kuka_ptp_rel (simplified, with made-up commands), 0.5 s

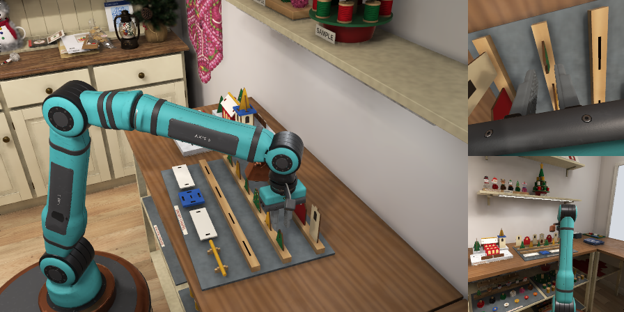R joints 52 11 90 0 78 -122, 498 -556 104, 0 0 -100, -94 33 0, 23. Base. Camera -140 -1181 893, 51 66 -54, 78 -62 -2

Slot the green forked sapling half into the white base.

PTP_REL {A1 0.02, A2 0.52, A3 2.99, A4 0.00, A5 -3.50, A6 -0.03}
